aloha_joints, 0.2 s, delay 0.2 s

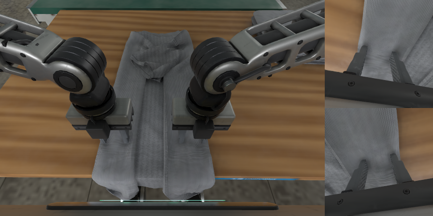R joints 98 29 -108 132 -88 73 101, 255 -74 17, -10 1 -99, 0 -100 -1, 44. L joints 102 38 -113 137 92 -71 95, 255 117 17, -11 0 -99, 0 -100 0, 44. Torso joints 315. Base. Head 0 57. Camera 110 0 375, 54 0 -84, 0 -100 0
[1.788, 0.665, -1.977, 2.384, 1.603, -1.247, 1.664, 0.40, 1.717, 0.509, -1.886, 2.308, -1.533, 1.278, 1.762, 0.40, 0.315, 0.000, 0.000, 0.000, 0.000, 0.995]

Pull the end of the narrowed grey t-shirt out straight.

[1.786, 0.664, -1.979, 2.385, 1.604, -1.247, 1.666, 0.40, 1.712, 0.508, -1.889, 2.312, -1.535, 1.275, 1.765, 0.40, 0.314, 0.000, 0.000, 0.000, 0.000, 0.993]
